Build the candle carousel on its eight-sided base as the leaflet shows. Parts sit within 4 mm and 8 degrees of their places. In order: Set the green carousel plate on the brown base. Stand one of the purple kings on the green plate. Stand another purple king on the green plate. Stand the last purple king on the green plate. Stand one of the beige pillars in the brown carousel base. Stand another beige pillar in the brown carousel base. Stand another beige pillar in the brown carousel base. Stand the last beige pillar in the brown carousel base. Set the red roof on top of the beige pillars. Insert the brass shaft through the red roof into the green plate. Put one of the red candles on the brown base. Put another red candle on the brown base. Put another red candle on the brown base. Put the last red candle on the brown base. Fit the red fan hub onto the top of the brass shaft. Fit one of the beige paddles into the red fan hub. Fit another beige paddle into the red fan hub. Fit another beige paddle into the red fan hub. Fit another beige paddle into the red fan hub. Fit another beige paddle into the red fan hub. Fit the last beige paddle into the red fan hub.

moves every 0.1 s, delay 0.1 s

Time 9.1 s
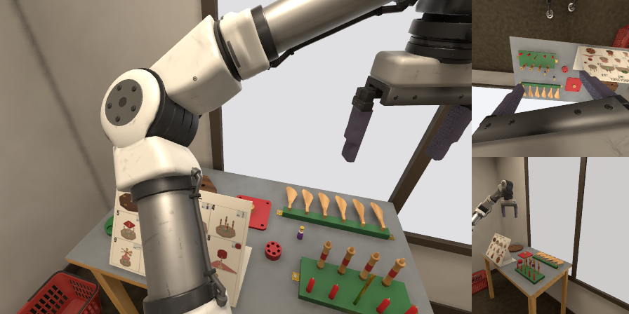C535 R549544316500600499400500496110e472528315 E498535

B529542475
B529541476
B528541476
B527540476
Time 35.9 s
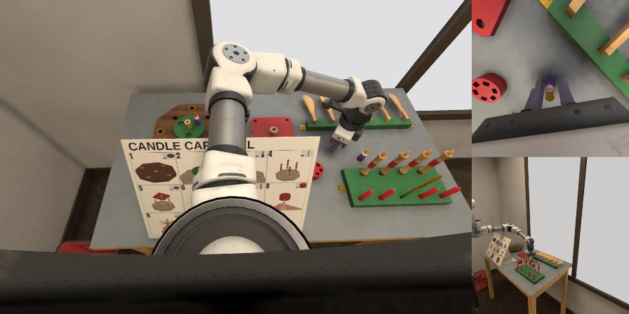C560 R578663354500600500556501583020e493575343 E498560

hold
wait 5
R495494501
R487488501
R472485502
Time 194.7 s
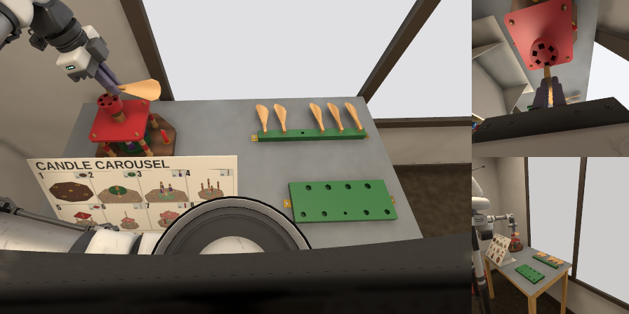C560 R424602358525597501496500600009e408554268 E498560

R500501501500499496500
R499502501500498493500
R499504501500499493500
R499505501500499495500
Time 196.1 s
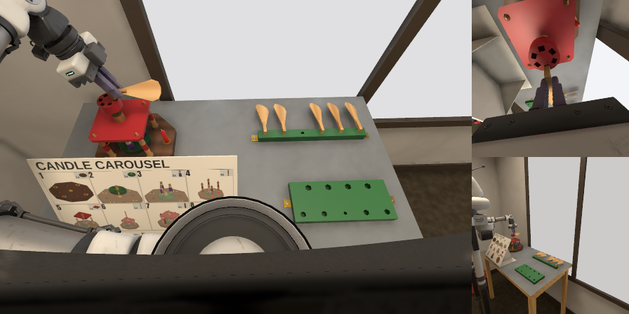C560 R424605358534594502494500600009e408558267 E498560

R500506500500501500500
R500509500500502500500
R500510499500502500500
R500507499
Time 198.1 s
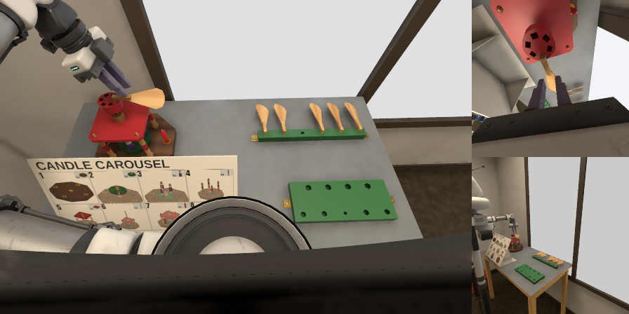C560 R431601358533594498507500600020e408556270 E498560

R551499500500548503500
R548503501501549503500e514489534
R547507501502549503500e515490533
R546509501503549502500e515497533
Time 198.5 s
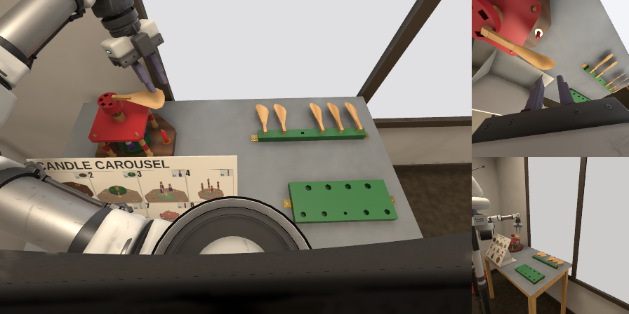C560 R452600358522596480566500575030e413552284 E498560

R546511503503548501500e518492532
R545512504503548501500e520490531
R546512504504549500500
R545514504503549500500
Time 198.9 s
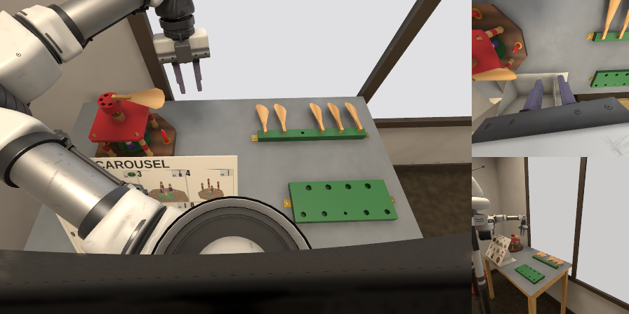C560 R471604359503597476599501514030e420549297 E498560

R545515506503549499500
R546515507503548498500
R547515507503548497500
R547515507502549497500
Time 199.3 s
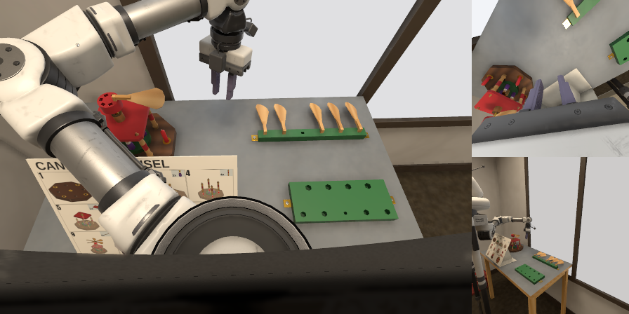C560 R488609361490598483588500453030e429553311 E498560

R547516507502549497500
R547516508502549497500
R548516508501549497500
R548515508500549496500
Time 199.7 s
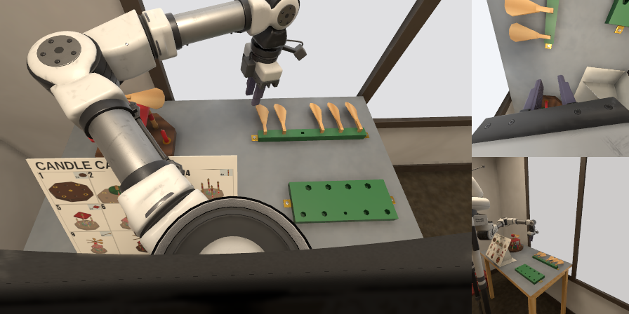C560 R510616364487599496528500404030e439558322 E498560

R548515508499548496500
R548516508499548497500
R549517508498549497500
R548517508497549497500
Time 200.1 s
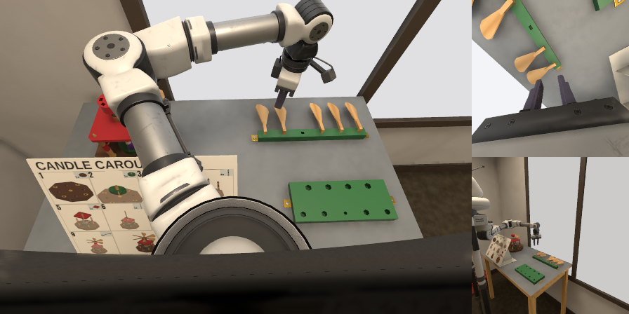C560 R528622367491600503467500405030e451563331 E498560

R547517508497549497500
R547519508497548498500
R548523507497545498500
R547527506498539499500
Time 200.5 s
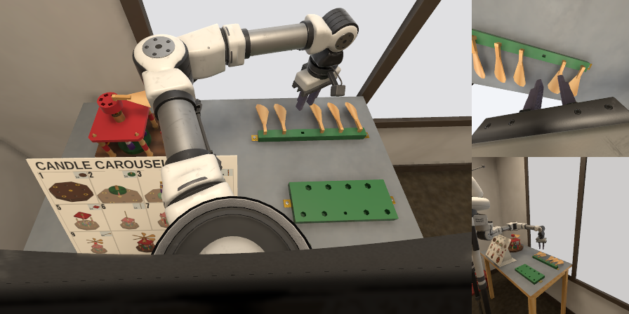C560 R550630371498600502410499457030e467569339 E498560

R540529504499526499500
R530528502500513500500
R519523501500505500500
R510517500
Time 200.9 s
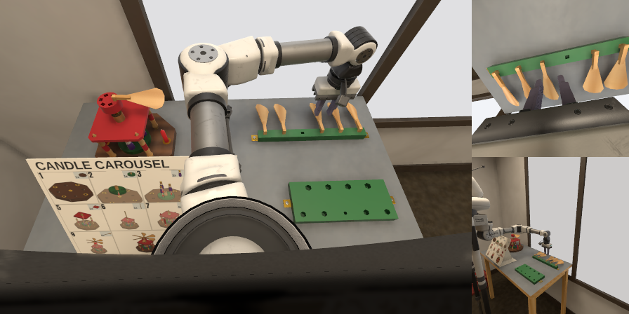C560 R567642372500600500400500496030e482576342 E498560

R504509500
R501503499
hold
hold
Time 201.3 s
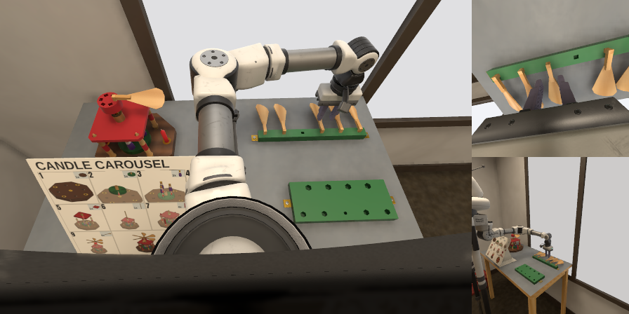C560 R570647372500600500400500497030e485578343 E498560

hold
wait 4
R499506501
R499513501
R499519501
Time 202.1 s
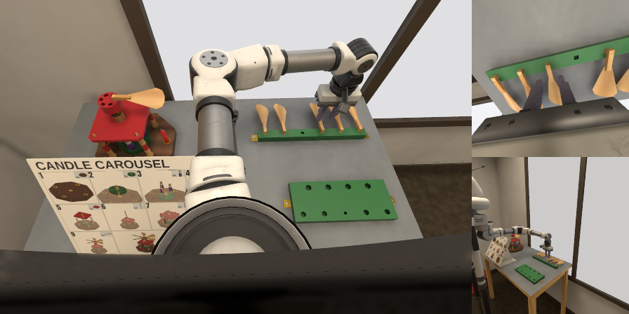C560 R570649372500600500400500497030e485578343 E498560

R499521501
R500518500
R500513500500500500470e501511499
R500507500
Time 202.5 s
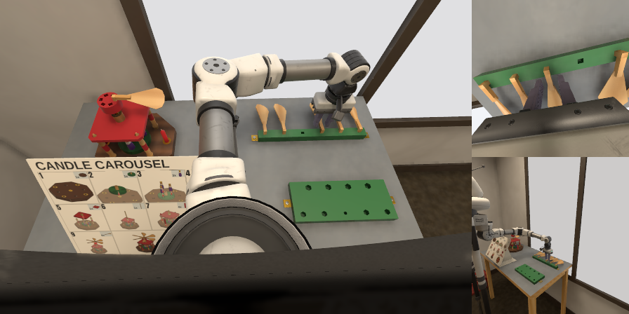C560 R569656372500600500400500497030e485582342 E498560

hold
hold
hold
hold
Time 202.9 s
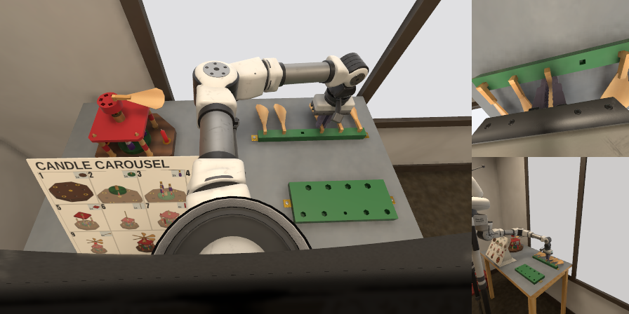C560 R570658372500600500400500497009e485584342 E498560

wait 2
R500489500500500500500
R499479500
R495474500
R488478500500499500500
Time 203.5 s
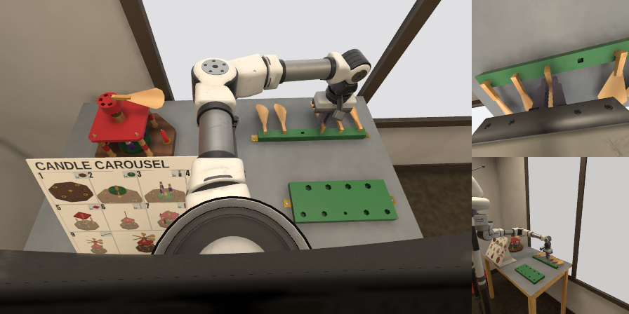C560 R569653372500600500400500497009e485582342 E498560

R472479501500496500500
R457478501500492500500
R445476503501486500500
R439477503501482500500
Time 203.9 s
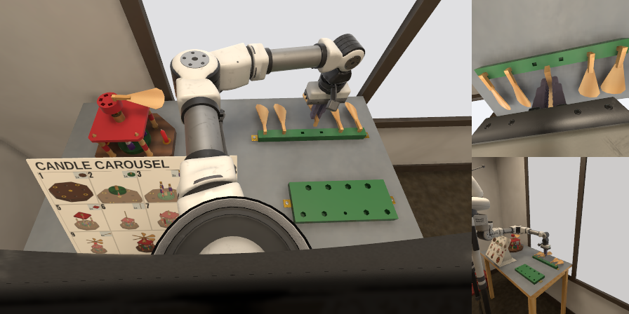C560 R559644373500600501400500491009e474577341 E498560

R436478503501479501500
R436478503501478501500
R437478503501479501500e454489474
R436479503500479501500e457491472
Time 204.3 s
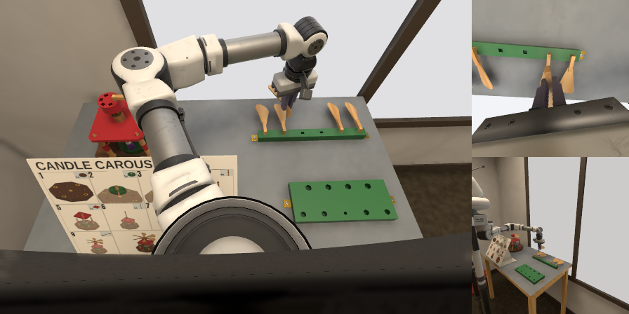C560 R533634374499600503407500463009e452570332 E498560

R436479503501479501500e460489470
R436478503501478502500e465487470
R436478502501478502500
R436478502501479501500
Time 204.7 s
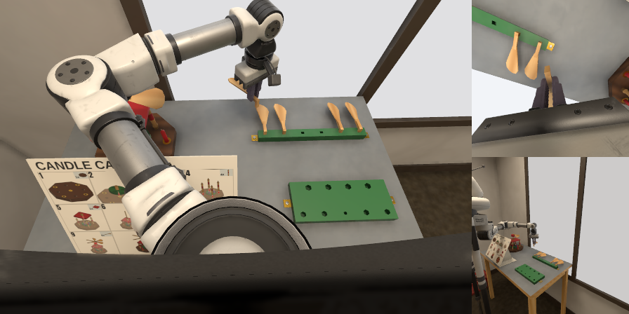C560 R506625376497600504423500436009e435566320 E498560

R436478501501479501500
R436479500500479502500
R436479499500478502500
R436479499501478502500
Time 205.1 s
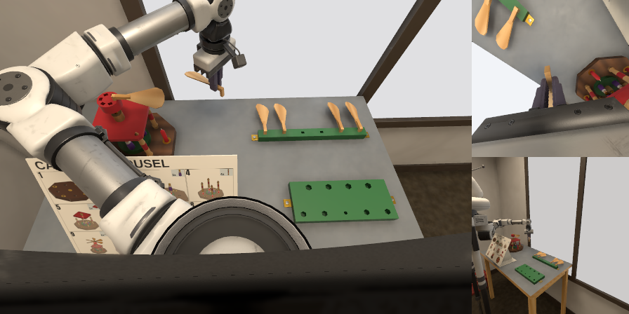C560 R479615376494600503446500416009e423560306 E498560

R436479498501479502500
R436479496501479502500
R436480494500479502500
R436481492500479501500
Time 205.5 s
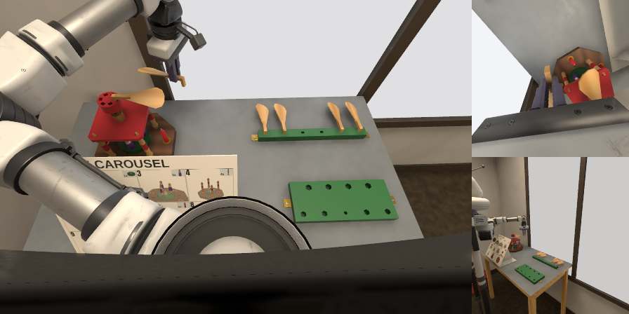C560 R452607375491600502475499403009e417555294 E498560

R437482489500482501500e490495475
R437483485500487501500
R440487480500493501500
R444491477500497501500
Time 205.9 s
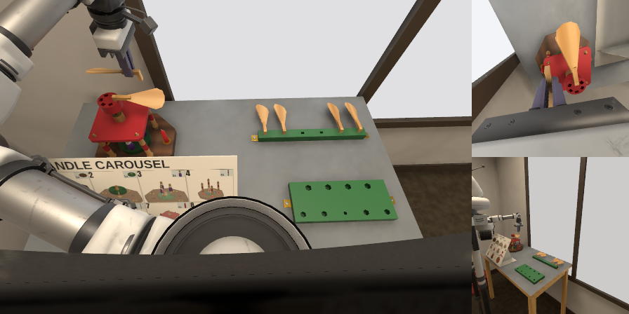C560 R425600371490599499500499400009e413553284 E498560

R455499475
R468505475
R482510480
R491510487
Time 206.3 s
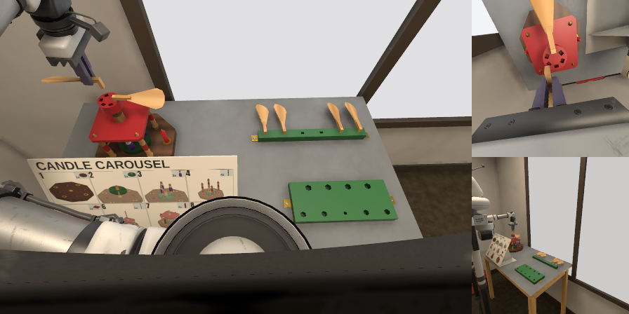C560 R406599361489599499503499400009e409553272 E498560

R497507494
hold
hold
hold
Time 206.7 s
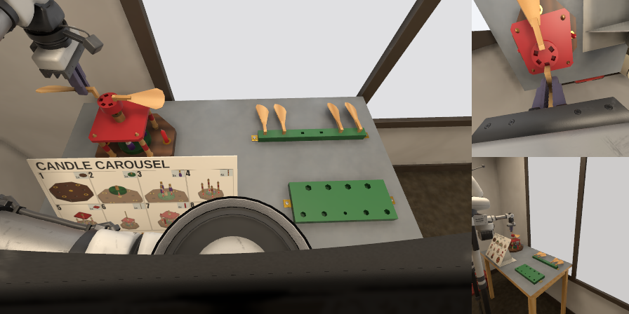C560 R404602357489599499503499400009e408555268 E498560

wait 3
R501504500500499500500
R502507500
R501507500
R500506500
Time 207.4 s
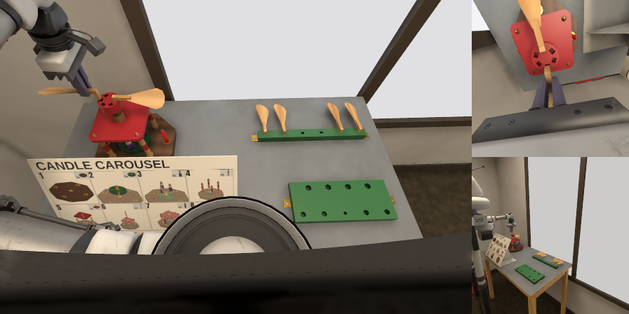C560 R404603357489599499504499400009e408555268 E498560

R500505500
R500506500
R499509501
R499511501
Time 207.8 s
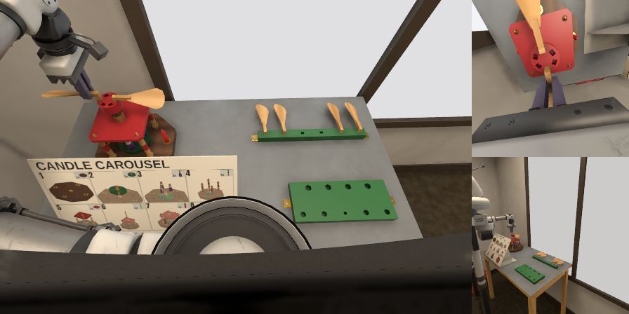C560 R404606357489599499504499400009e408556268 E498560

R500507500
hold
R500500500
hold
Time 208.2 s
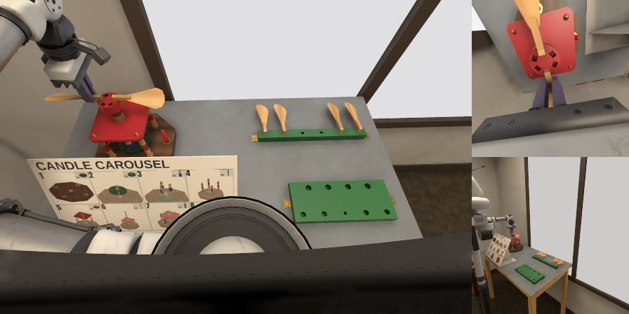C560 R404608357489599499504499400009e408558268 E498560

hold
hold
hold
R500500500500501500511
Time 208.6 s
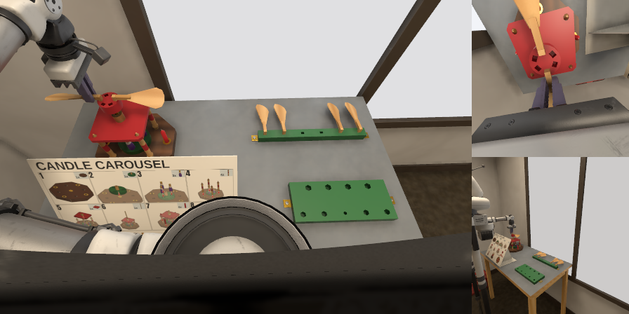C560 R404608358489599499504499400009e408558268 E498560

hold
R500500500500500500500
hold
hold
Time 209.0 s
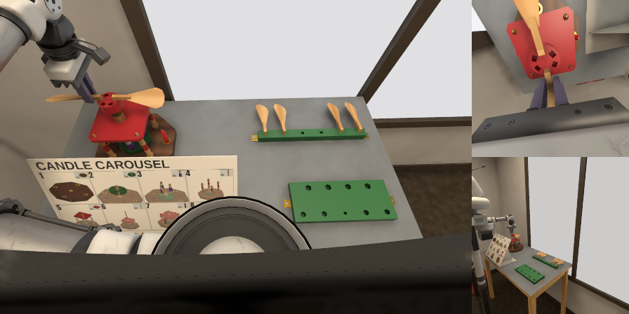C560 R404608358489599499503499400020e408558268 E498560

hold
hold
hold
hold
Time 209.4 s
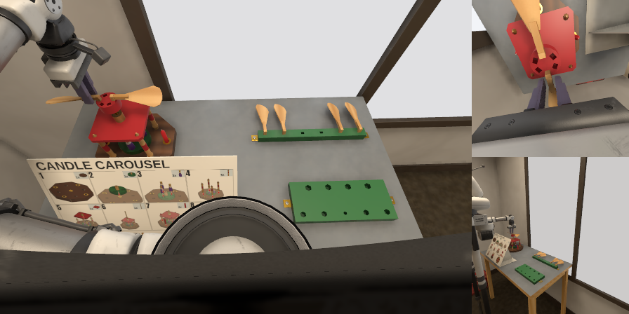C560 R404608358489599499503499400020e408558268 E498560

hold
hold
hold
Re501494498
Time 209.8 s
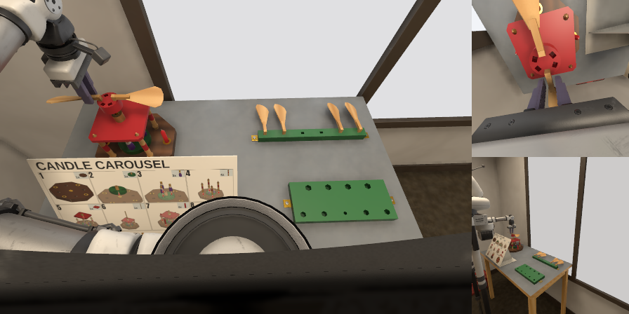C560 R404608358489599499503499400020e408558268 E498560

Re504480498
Re506472498
Re507472499
Re508473500
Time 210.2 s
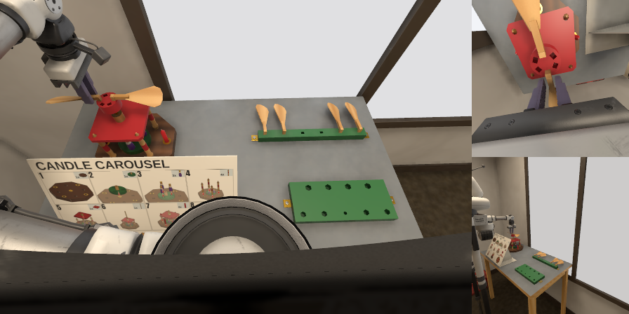C560 R404608358489599499503499400020e409551268 E498560

hold
hold
hold
R501492501
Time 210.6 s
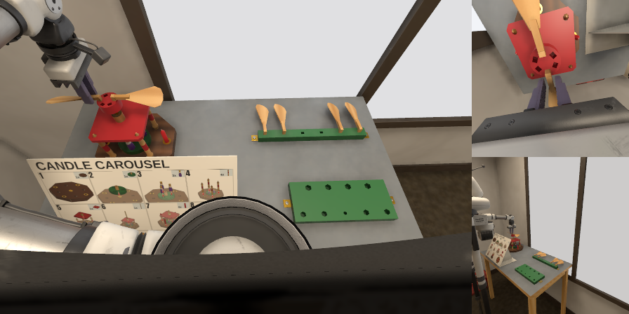C560 R404608357489599499503499400020e411544268 E498560

R505483504500501500500e501499503
R516481515500504500500e501505512
R527485526500508500500
R541493534500517499500
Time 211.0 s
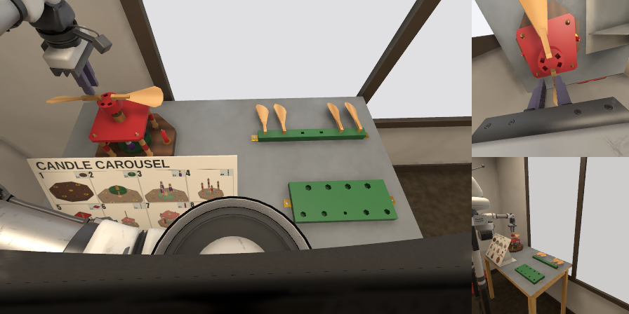C560 R408602362489599499499499400020e411545270 E498560

R552501535500525498510
R559510531499528498500
R561515527499529498500
R562520521499529498500
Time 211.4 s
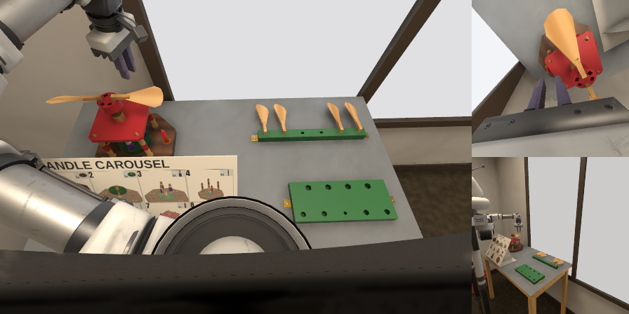C560 R430604375492600502465499406020e415546284 E498560

R563522516499529498500
R563524511499530498500
R563525508499530498500
R563526505499529498500
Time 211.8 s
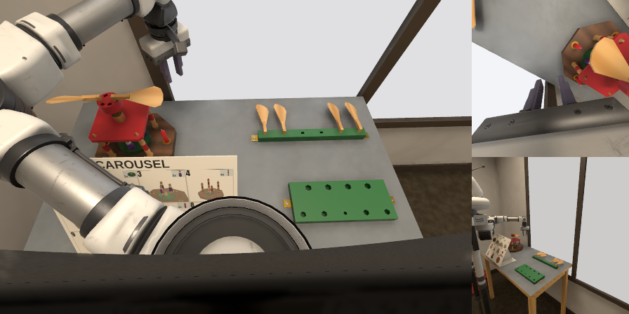C560 R453611381495600503433499426030e419552296 E498560

R563526502498529499500
R563526498498529499500
R563526496498529499500
R562526494498528499500
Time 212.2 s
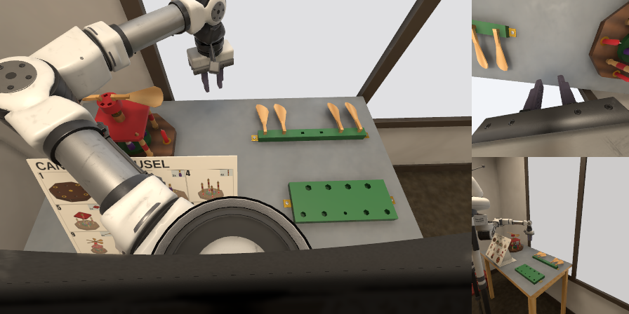C560 R480622381498600502408499460030e426558309 E498560

R562526492498525499500
R562525491499517499500
R562524489500508500500
R561522487500503500500
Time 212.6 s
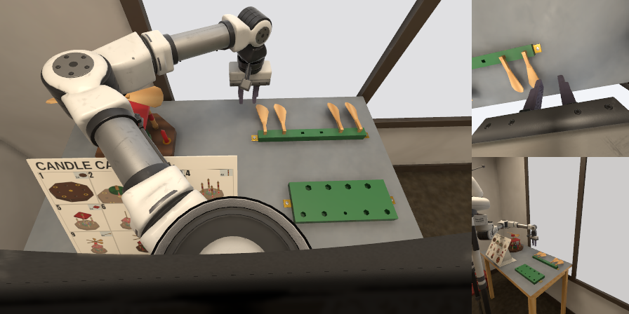C560 R509634378500600500400500495030e437564321 E498560

R557521487
R549519488
R539517491
R525514494
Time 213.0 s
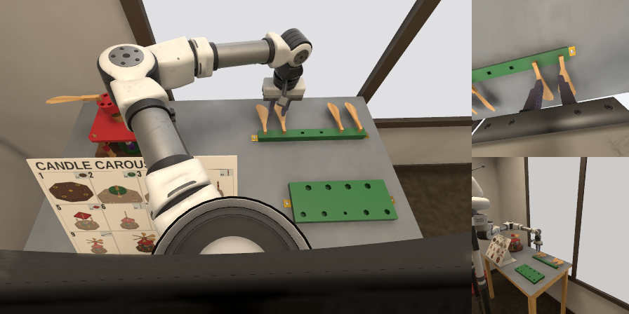C560 R532643372499600500400499497030e451568331 E498560

R514512497
R505507499
R502503500
hold
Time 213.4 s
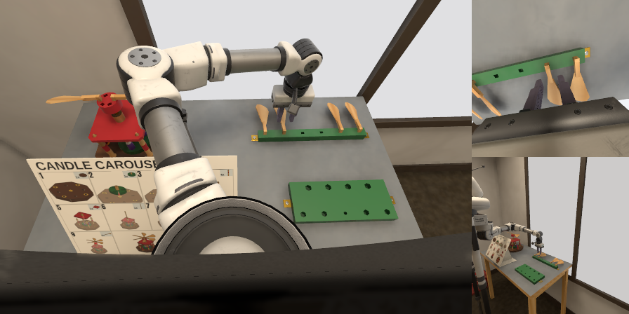C560 R537647371499600500400499497030e456571334 E498560

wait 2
R501506500
R501513501
R501518501
R500520501
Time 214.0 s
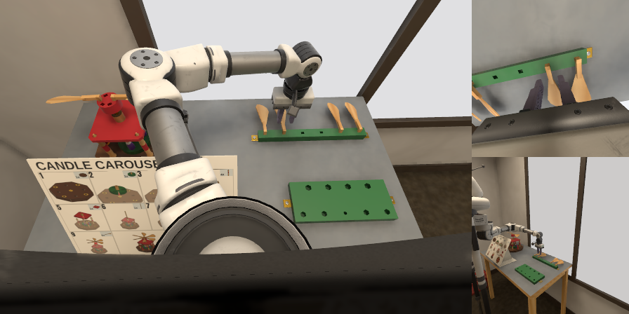C560 R538650371499600500400499497030e457573335 E498560

R500518500
R500513500500500499470
R500507500
hold
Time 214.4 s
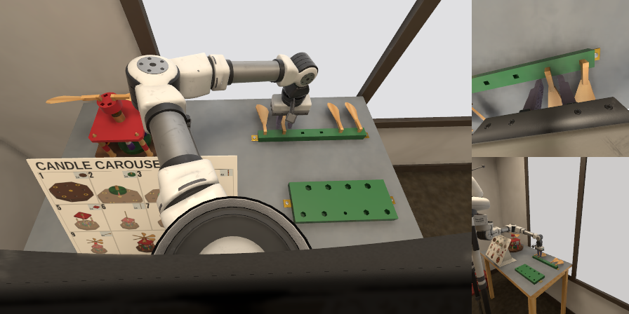C560 R538657371500600500400500497030e458576335 E498560

hold
hold
hold
hold
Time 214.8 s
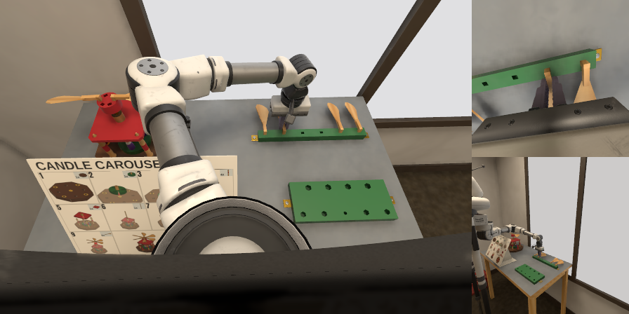C560 R538658371500600500400500497009e457577335 E498560

hold
R500489500
R500478500
R499470499500497500500
R497466497500492500500
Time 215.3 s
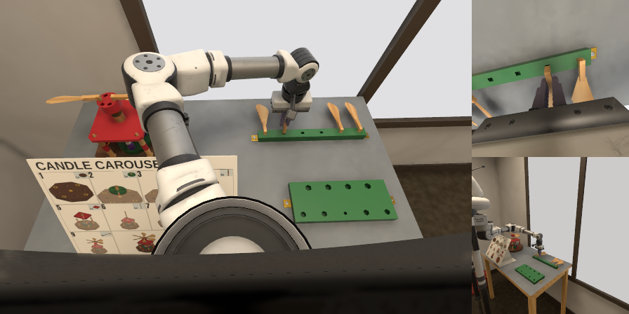C560 R538653371500600500400500497009e457574335 E498560

R488463498500478500500e487484493
R478463499501464500500
R471471501500455500500
R470480502500452500500
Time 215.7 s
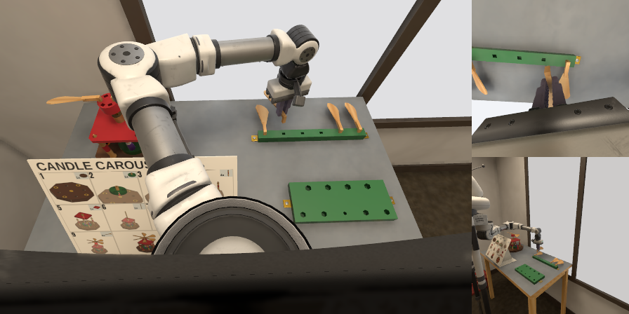C560 R531637371500600501408500460009e452567332 E498560

R469486503500451500500
R468488504501451501500
R467489504500451500500
R466490504500451500500
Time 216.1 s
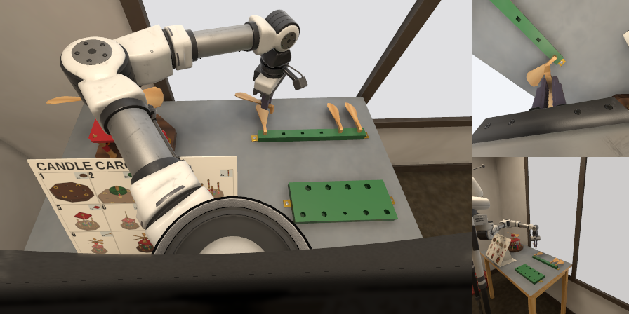C560 R520631372499600500449500414009e443562326 E498560

R466491504500452500500
R466492504500452501500
R466492504500451501500
R466491504500451500500
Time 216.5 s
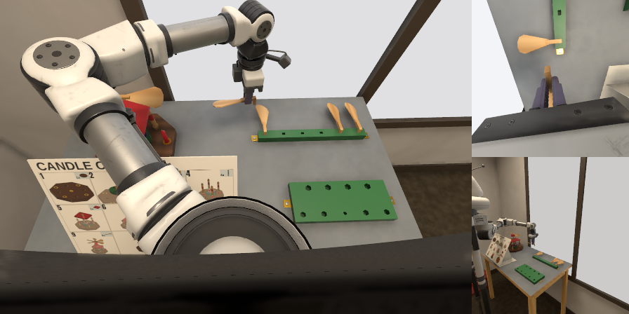C560 R504627374498600499526499403009e436558319 E498560

R466491504501451500500
R467491503500451500500
R467492503500451500500
R467491503500452500500
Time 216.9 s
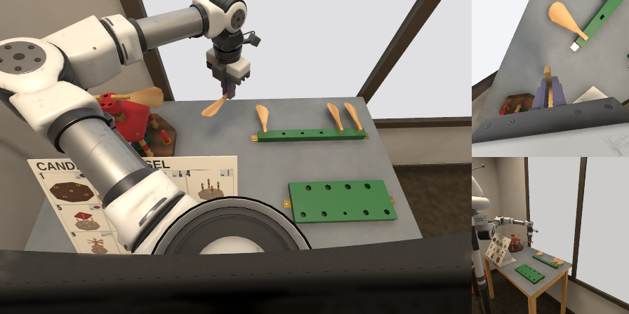C560 R490624375500600498583499444009e430553312 E498560

R466491503500452500500
R467491502500451500500
R467490502500451500500
R467489502500451500500
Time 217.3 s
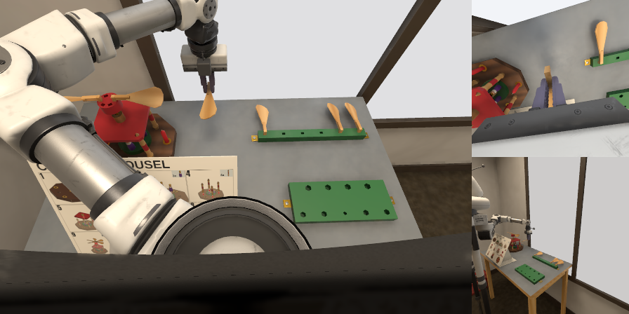C560 R476620377501600497599499511009e425549305 E498560

R467489502500451500500
R467489502500451500500e494492484
R468488501500452499500e490504485
R468488500500452499500e489504483
